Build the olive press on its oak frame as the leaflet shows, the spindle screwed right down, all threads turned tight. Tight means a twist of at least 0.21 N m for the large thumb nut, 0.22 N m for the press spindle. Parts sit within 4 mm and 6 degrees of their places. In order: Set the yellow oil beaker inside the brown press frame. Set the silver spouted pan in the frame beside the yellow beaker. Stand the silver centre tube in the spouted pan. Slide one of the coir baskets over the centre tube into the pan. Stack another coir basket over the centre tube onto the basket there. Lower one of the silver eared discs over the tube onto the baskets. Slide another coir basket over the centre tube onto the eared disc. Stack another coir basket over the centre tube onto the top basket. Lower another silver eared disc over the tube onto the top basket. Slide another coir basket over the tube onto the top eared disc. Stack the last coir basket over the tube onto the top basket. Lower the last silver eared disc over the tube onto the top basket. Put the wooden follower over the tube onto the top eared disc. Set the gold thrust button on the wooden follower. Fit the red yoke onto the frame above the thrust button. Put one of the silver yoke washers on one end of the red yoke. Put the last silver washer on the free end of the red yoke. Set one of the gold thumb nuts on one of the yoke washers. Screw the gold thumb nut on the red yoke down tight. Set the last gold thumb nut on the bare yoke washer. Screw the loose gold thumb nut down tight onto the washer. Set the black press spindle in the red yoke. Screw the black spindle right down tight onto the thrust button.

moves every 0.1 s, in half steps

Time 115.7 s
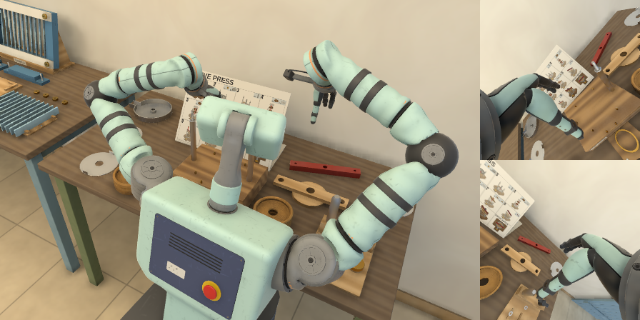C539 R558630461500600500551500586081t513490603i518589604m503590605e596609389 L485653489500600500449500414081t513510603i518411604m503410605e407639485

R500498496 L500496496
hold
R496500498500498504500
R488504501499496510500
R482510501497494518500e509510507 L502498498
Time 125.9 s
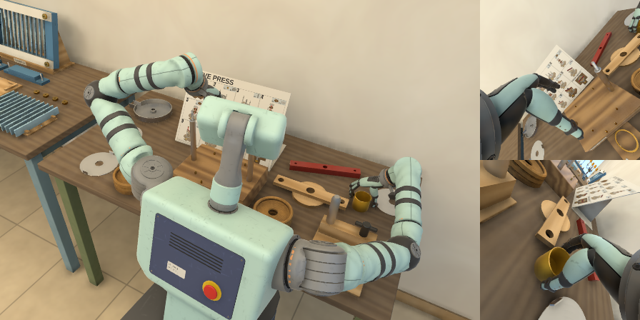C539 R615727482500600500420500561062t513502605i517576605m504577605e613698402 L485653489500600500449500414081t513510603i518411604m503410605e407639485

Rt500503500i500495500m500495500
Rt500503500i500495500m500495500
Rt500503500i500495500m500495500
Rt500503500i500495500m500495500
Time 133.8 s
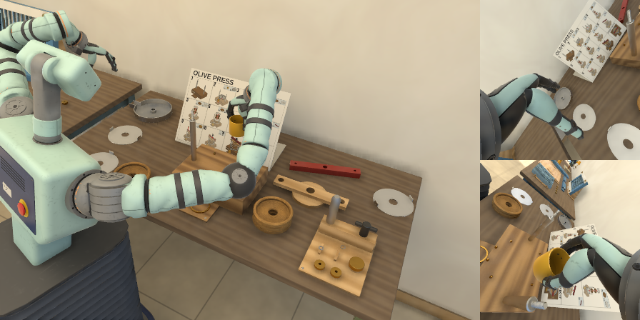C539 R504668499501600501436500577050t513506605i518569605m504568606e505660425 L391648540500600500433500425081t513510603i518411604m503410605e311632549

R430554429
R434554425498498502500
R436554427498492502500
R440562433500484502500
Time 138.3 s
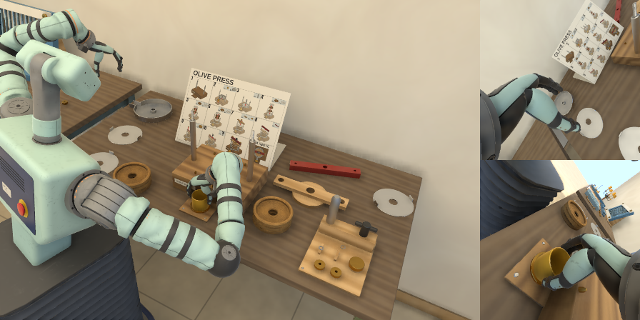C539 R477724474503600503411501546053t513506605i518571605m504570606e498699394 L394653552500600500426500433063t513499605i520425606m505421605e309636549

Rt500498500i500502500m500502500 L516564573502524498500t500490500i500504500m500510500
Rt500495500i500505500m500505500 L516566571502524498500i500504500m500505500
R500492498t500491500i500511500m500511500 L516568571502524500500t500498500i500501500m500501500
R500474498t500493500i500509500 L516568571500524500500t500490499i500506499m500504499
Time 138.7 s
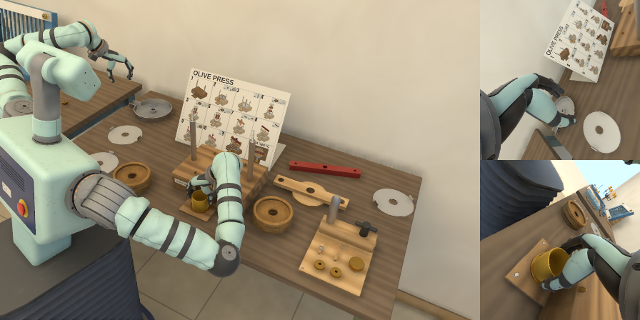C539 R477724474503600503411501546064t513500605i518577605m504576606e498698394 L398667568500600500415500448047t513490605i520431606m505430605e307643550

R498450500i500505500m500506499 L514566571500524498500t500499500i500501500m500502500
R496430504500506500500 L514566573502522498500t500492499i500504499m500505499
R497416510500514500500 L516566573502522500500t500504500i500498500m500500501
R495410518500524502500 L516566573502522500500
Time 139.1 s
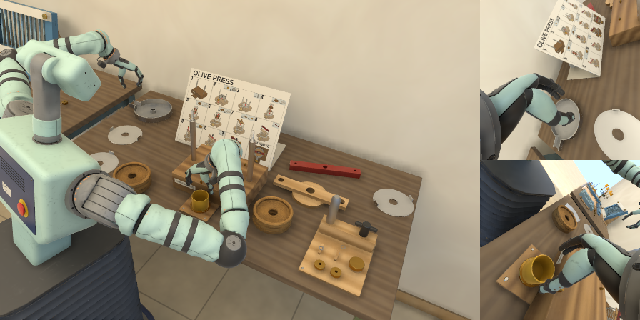C539 R477710475503600503414501551073t513496605i518582605m504582605e502689396 L402682584500600500407500464038t513485604i520434605m505434605e311650555

R494408527500530502500t500501500e518452529 L516564573502520500500
R493408533498534502500e515452537 L518562573500518500500m500499500
R493410537498536502500 L518562573500516500500
R493412539500536502500 L518562573502516498500
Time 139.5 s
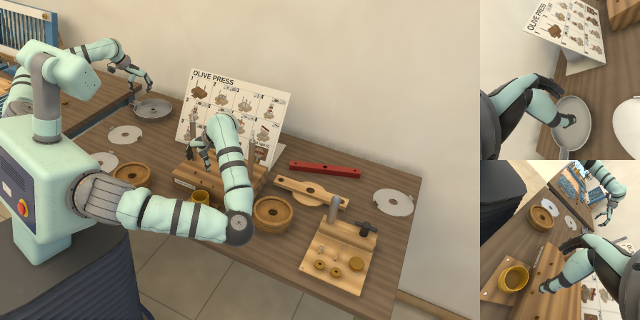C539 R476690483503600501429501571072t513497605i518582605m504582605e505677403 L406697601500600499403499478045t513489604i520432605m505432606e321661560

R491414537502536502500 L518564573502518498500
R493412537502536502500 L518566569502518500500
R493414537500536502500 L517568563502518500500
R493414537500536502500 L514562545502514500500
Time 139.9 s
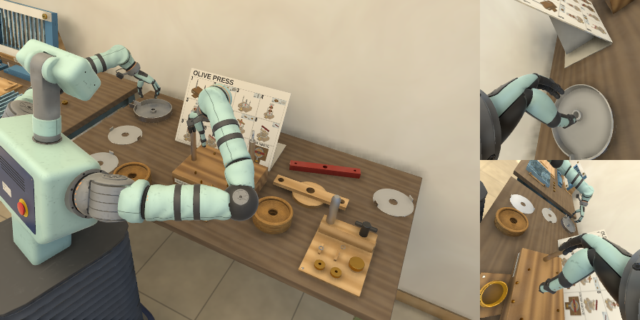C539 R474672491501600500451501587072t513497605i518582605m504582605e507662411 L410712617501600499400500491045t513489604i520432605m505432606e339672563

R493412535500536502500 L510552527502510502500
R491412535502536502500 L505532512
R491418537502536500500e486444547 L502512500
R491442535502528500500e486464547 L500502496
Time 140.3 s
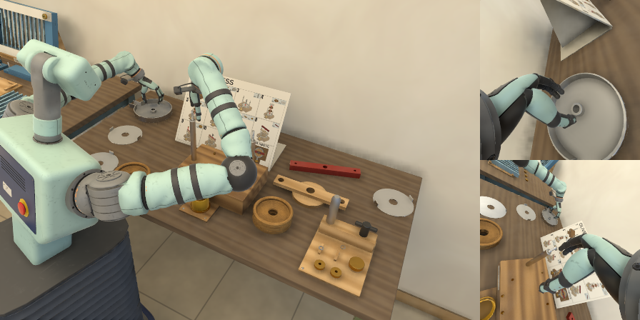C539 R473653500500600499477501597072t513497605i518582605m504582605e504648421 L412720621500600500400500496045t513489604i520432605m505432606e348675562

R492470529502518502500e489480535
R497488516502510500500
R500502502
hold
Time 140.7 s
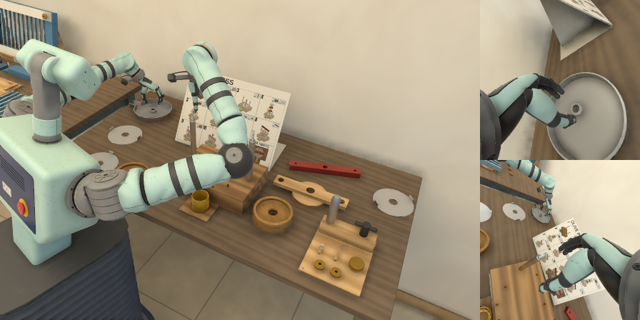C539 R472650504500600500486500599072t513497605i518582605m504582605e503644425 L412721622500600500400500496045t513489604i520432605m505432606e348675562

R500500496
L498496496
hold
hold
hold
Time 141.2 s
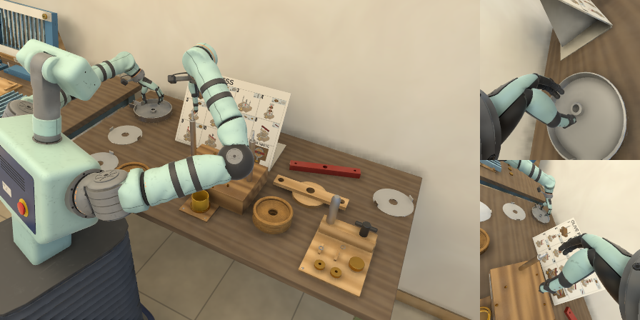C539 R472651504500600500486500599072t513497605i518582605m504582605e503645425 L412721622500600500400500496045t513489604i520432605m505432606e348675562

hold
hold
R500498496 L499494492
L499492492
hold
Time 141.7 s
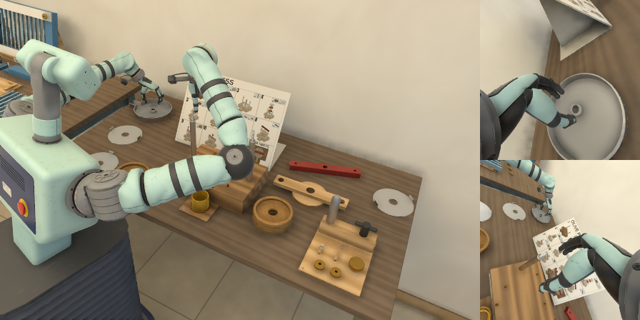C539 R472651504500600500486500599072t513497605i518582605m504582605e503645425 L412720621500600500400500496045t513489604i520432605m505432606e347675562

hold
hold
L498520496500500498500
L496544496t500497500i500503500m500503500
L496550496t500495500i500508500m500505500
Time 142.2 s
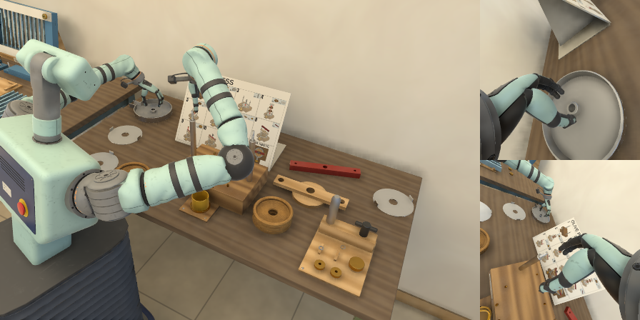C539 R472651504500600500486500599072t513497605i518582605m504582605e503645425 L411725621501600500400501496044t513489604i520432605m505432606e348678562

L498544496t500495500i500505500m500505500
L500524496t500495500i500505500m500506500
L500504496t500496500i500504500m500505500
Lt500496500m500505500
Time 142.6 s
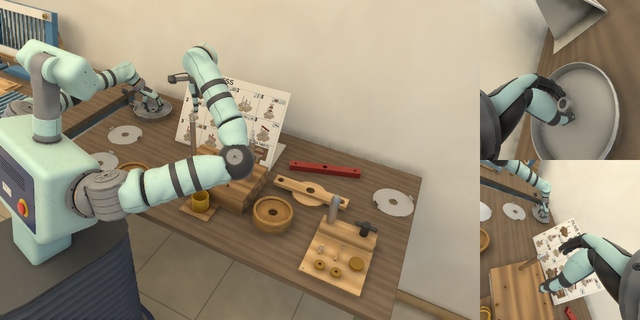C539 R472651504500600500486500599072t513497605i518582605m504582605e503645425 L412731621501600500400501496032t513484604i520439605m505439605e350681561

R500498498 L498500496t500496500i500504500m500505500
Lt500496500i500504500m500505500
Lt500496500i500504500m500505500
Lt500495500i500504500m500505500
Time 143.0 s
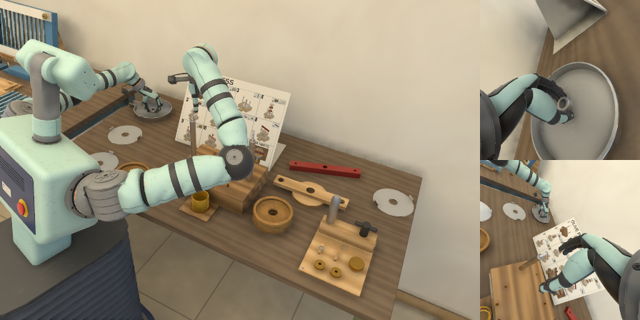C539 R472651504500600500486500599072t513497605i518582605m504582605e503645424 L411731621501600500400501496025t513481605i520443605m505444605e350681561

Lt500495500i500499500m500499500
Lt500495500m500499500
Lt500495499i500503499m500503499
Lt501487496i499509498m500509497
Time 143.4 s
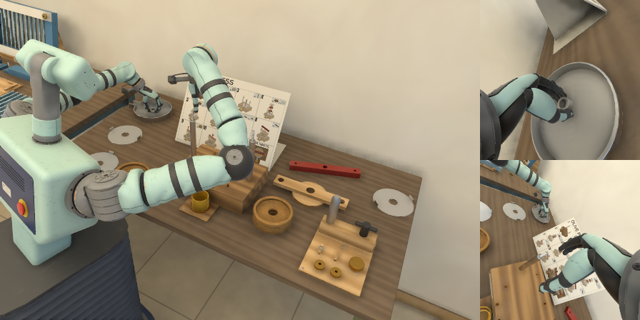C539 R472651504500600500486500599072t513497605i518582605m504582605e503645424 L411731621500600500400500495021t513478605i520444605m506444605e350681561

Lt502479493i499513497m499514495
Lt502477492m499513495
Lt502477492i498512496
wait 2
L500472494
L503442490500498500500e481472508
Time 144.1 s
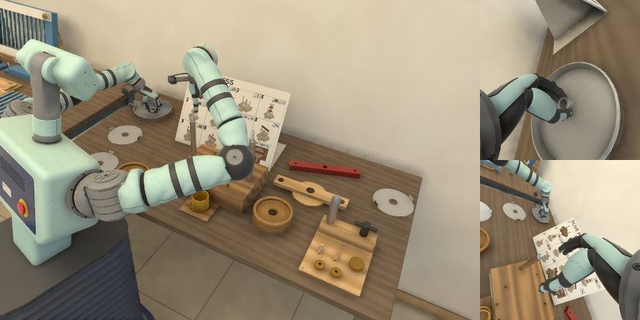C539 R472651504500600500486500599072t513497605i518582605m504582605e503645424 L412730621500600500400500496018t513477604i520446605m505447605e349680561

L512412479502488500500
L519394466502478500500
L527390458500472500500
L532394453500468500500
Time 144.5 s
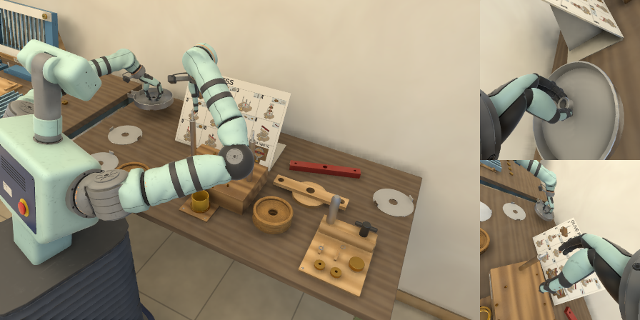C539 R472651504500600500486500599072t513497605i518582605m504582605e503645424 L416710615500600500402500481018t513477604i520446605m505447605e339670563

L536398451500468500500
L538400451500470498500
L536402451500470498500
L536400451498468500500
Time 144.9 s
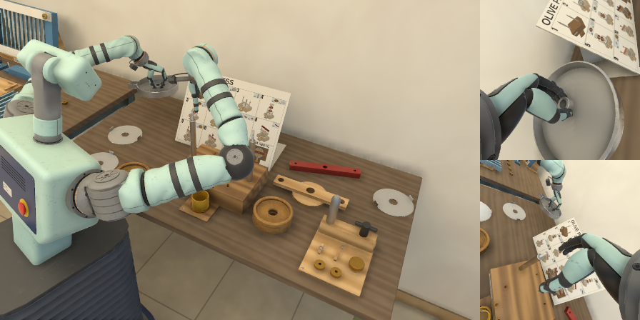C539 R472651504500600500486500599072t513497605i518582605m504582605e503645425 L424690605500600501409501459018t513477604i520446605m505447605e337658563

L536400451498468500500
L536402449500468500500
L536402449500468500500
L536402449500468500500
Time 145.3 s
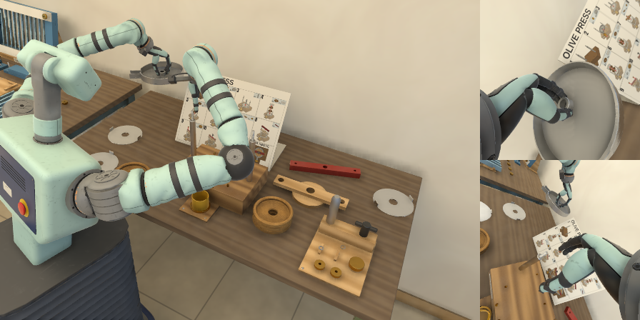C539 R472651504500600500486500599072t513497605i518582605m504582605e503645425 L431669595500600500422500438018t513477604i520446605m505447605e344647561

L536404449500468500500e557438483
L536408449500470500500e558436475
L534430453500476500500
L529458460500484500500
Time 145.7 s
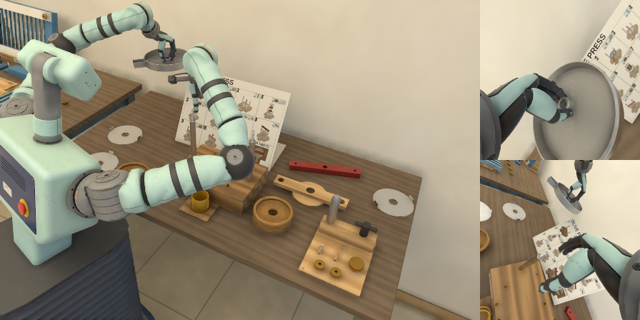C539 R472651504500600500486500599072t513497605i518582605m504582605e503645424 L439652584500600500437500422018t513477604i520446605m505447605e355634557

L516484475500492500500t501476491
L503498490
L498500498
hold
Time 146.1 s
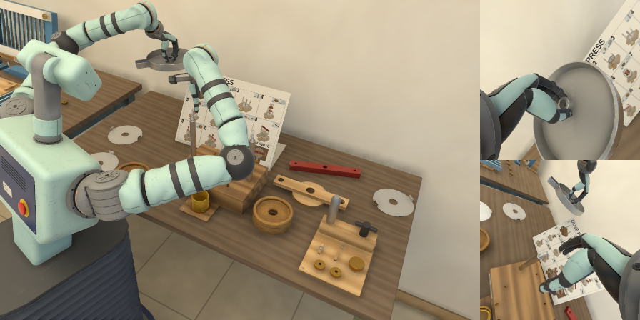C539 R473651504500600500486500599072t513497605i518582605m504582605e503645425 L442651581500600500440500420018t512477604i520446605m505447605e357632556

hold
hold
hold
hold
L496496498
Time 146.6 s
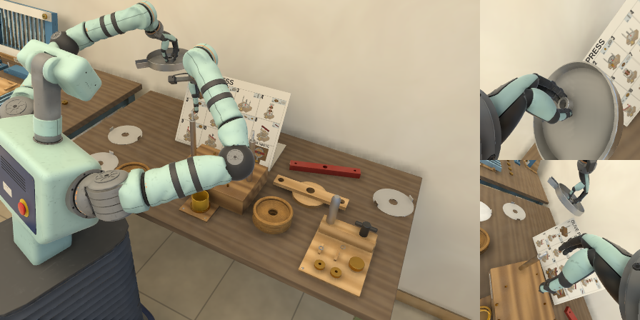C539 R472651504500600500486500599072t513497605i518582605m504582605e503645424 L442651581500600500440500420018t512477604i520446605m505447605e357632556

L496496498
hold
hold
B500498501
B498492503
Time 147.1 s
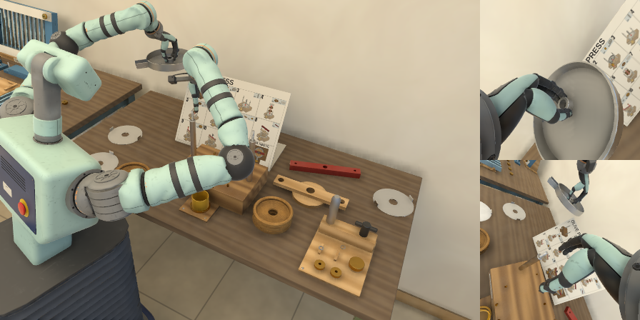C539 R472651504500600500486500599072t513497605i518582605m504582605e503645424 L441651582500600500440500420018t512477604i520446605m505447605e357632556

L500494496 B496482506
B495472509
B493464512
B492456515
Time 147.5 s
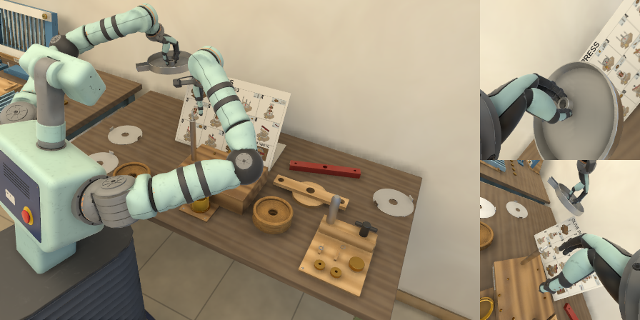C539 R477651498500600500483500599072t513497605i518582605m504582605e510645418 L444651574500600500442500419018t512477604i520446605m505447605e361632546

B491449517
B490444519
B489440521
B488436522
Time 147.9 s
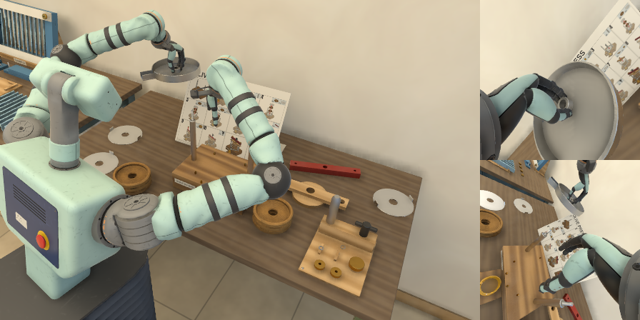C539 R488651485500600500477500597072t513497605i518582605m504582605e526645408 L451651559500600500447500415018t512477604i520446605m505447605e369632526

B488434522
Lt503477491i498512496 B488433522
B488434522
B488436522
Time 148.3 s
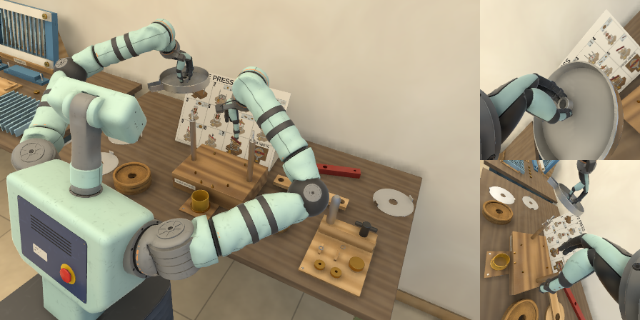C539 R503651469500600500471500596072t513497605i518582605m504582605e546645395 L461651541500600500453500412018t512477604i519446605m505447605e381633503

B489440521
B490444519
B491450517
B492457514
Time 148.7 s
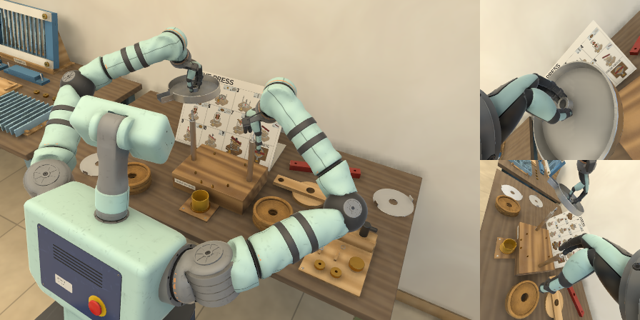C539 R517651457500600500465500594072t513497605i518582605m504582605e563645386 L470651526500600500458500409018t513477604i519446605m505447605e392633484

B494466511
B495474509
B497483506
B498492503
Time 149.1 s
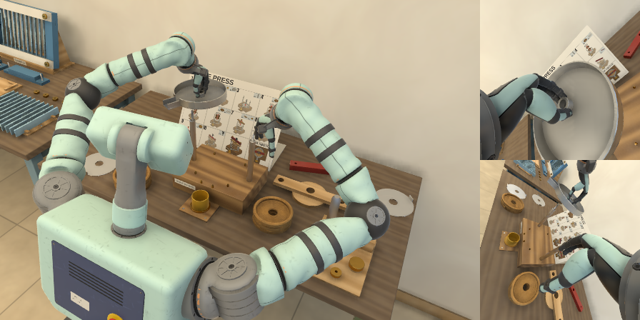C539 R524651452500600500462500593072t513497605i518582605m504582605e572645382 L475651519499600500461500408018t513477604i519446605m505447605e398633475

hold
hold
hold
hold
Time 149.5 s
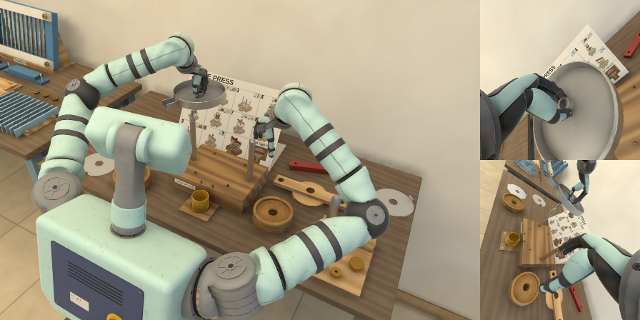C539 R523651452500600500462500593072t513497605i518582605m504582605e572645382 L474651520500600500461500408018t513477604i519446605m505447605e399632474

hold
R516484495500504500500t500504500i500495500m500495500
R532476497500510500500t500510500i500490500m500490500
R552498498500520500500t500503500i500498500m500499500
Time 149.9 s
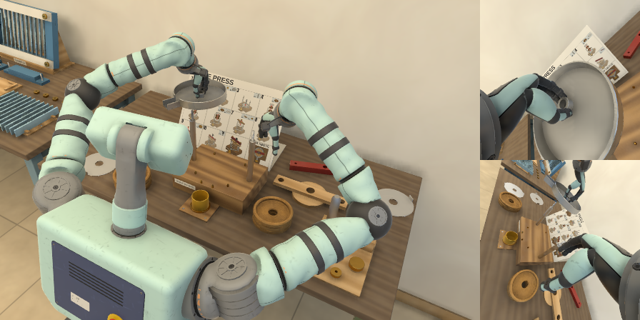C539 R527649452500600500466500594063t513501605i518577605m504577605e573644380 L475651519500600500461500408018t513477604i519446605m505447605e399632474

R570526496500530500500t500508500i500496500m500498500
R580542497500534500500t500503500i500496500m500496500
R580548497500534500500t500504500i500496500m500495500
R576548498502534500500t500499500i501500500m500499500
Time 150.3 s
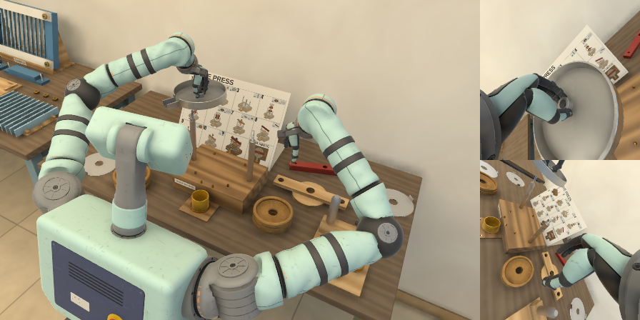C539 R544657452500600500489500599053t513507605i518572605m504573605e577648371 L475651519500600500461500408018t513477604i519446605m505447605e399632474

R574548498500534498500t500505500i500497500m500499500
R574548498500534498500t500501500i500498500m500498500
R576548496500534500500t500503500i500497500
R576550496500534500500t500499500i500499500
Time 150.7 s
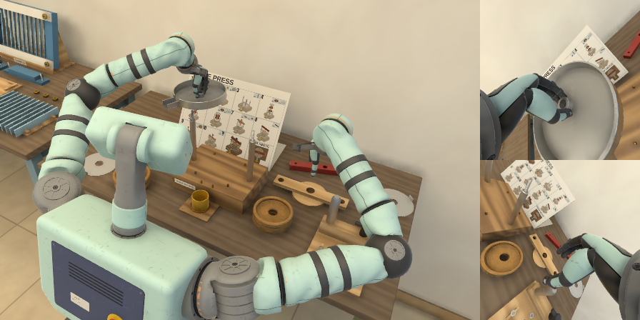C539 R561669451499600500515500599050t513509605i518570605m504572605e580652363 L475651519500600500461500408018t513477604i519446605m505447605e399632474

R576552498500534498500i500501500
R572556498500534498500i500501500
R564558499500532500500
R546556498502526498500
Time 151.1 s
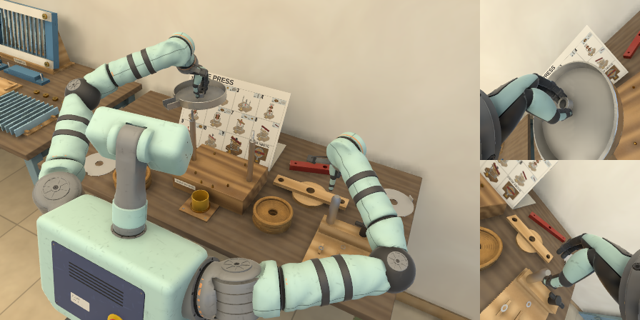C539 R577682451499600500539501592050t513508605i518571605m504571605e581657359 L475651519500600500461500408018t513477604i519446605m505447605e399632474

R528550498502516498500
R514532497
R502512498500502500500
R498500498
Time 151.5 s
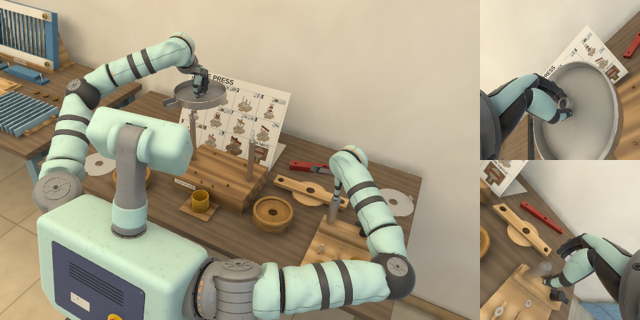C539 R581690451500600500546500589050t513508605i518571605m504571605e581660357 L475651519500600500461500408018t513477604i519446605m505447605e399632474

R498498498
hold
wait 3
R496496498
R494496498
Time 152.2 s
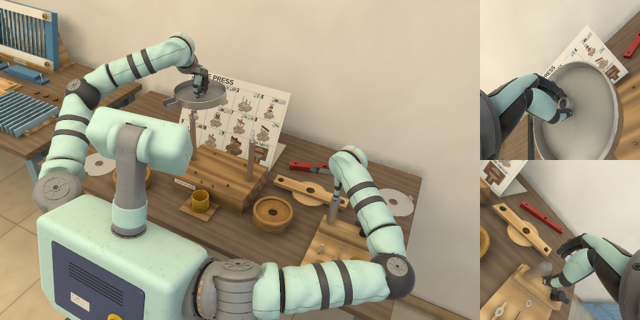C539 R581690451500600500546500589050t513508605i518571605m504571605e581660357 L475651519500600500461500408018t513477604i519446605m505447605e399632474

hold
hold
hold
L509484487
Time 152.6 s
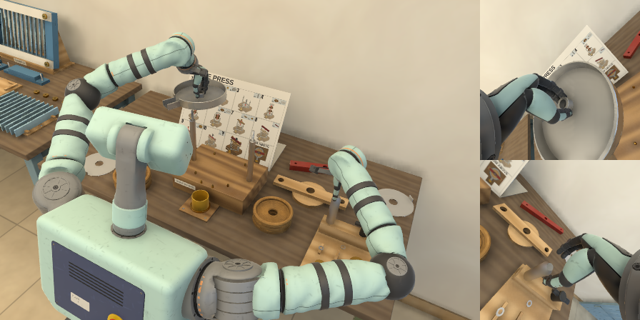C539 R581690451500600500546500589050t513508605i518571605m504571605e581660357 L475651519500600500461500408018t513477604i519446605m505447605e399632474

L522480476500496500500
L543506460500488502500
L560540449502480504500
R500496498 L566556448502476502500
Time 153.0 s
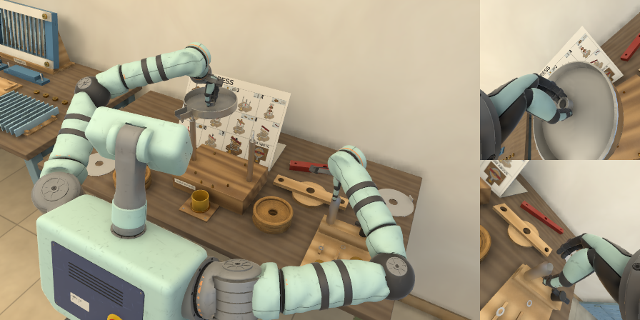C539 R581690451500600500546500589050t513508605i518571605m504571605e581660357 L486656511498600501471500404018t513477604i519446605m505447605e406630473

L560562453500474502500
L537576467500476502500
L512592481500478502500
L499600492500480502500
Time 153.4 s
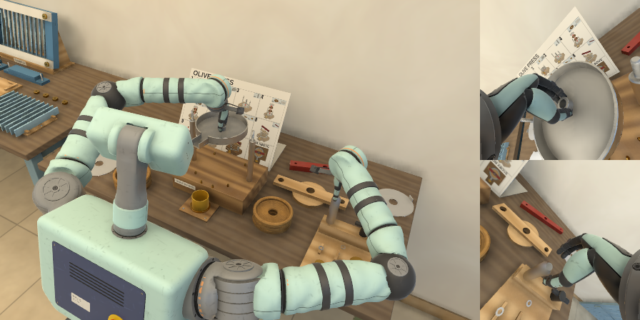C539 R581690451500600500546500589050t513508605i518571605m504571605e581660358 L493675505496600501489500401018t513477604i519446605m505447605e416633474

L496602496500480502500
L496602496500480502500t501477492i499513496
L498598496500482502500
L498584496500486500500
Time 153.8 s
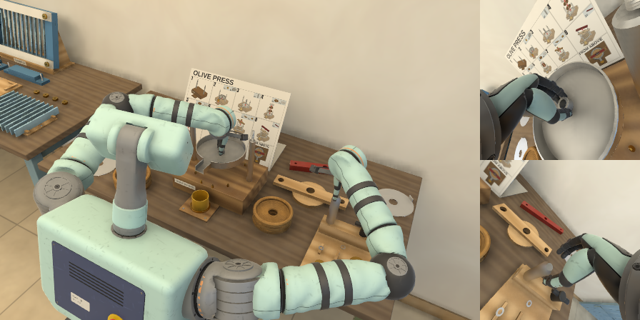C539 R581690451500600500546500589050t513508605i518571605m504571605e581660358 L493699504494600500503500400018t512477604i520446605m505447605e420642476

L498566496500488500500
L498536496
L496512498500498500500
hold
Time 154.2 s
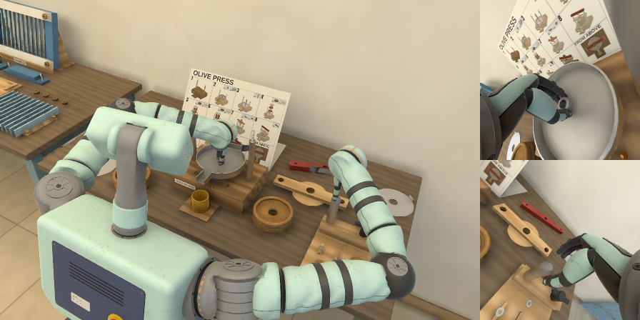C539 R581690451500600500546500589050t513508605i518571605m504571605e581660357 L493707504494600500507500400018t511477604i520446605m505447605e423647476

L498496498
hold
hold
Lt504477492
hold
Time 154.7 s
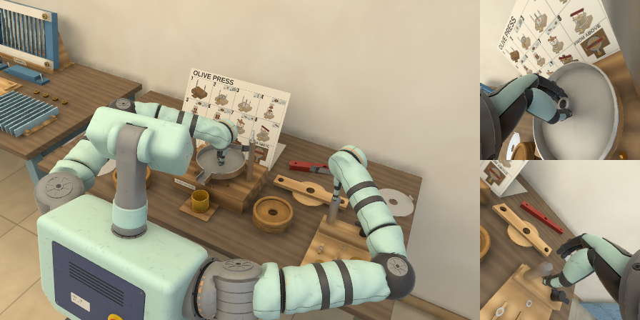C539 R581690451500600500546500589050t513508605i518571605m504571605e581660357 L493707504494600500507500400018t512477604i520446605m505447605e423648476

hold
hold
L496492498
hold
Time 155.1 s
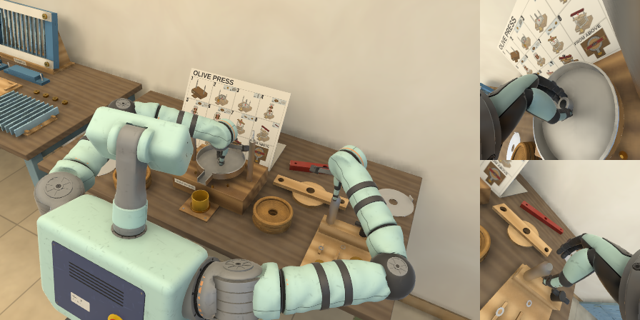C539 R581690451500600500546500589050t513508605i518571605m504571605e581660357 L493707504494600500507500400018t513477604i520446605m505447605e423648476

hold
L496494498
hold
hold
L498498498500498500500
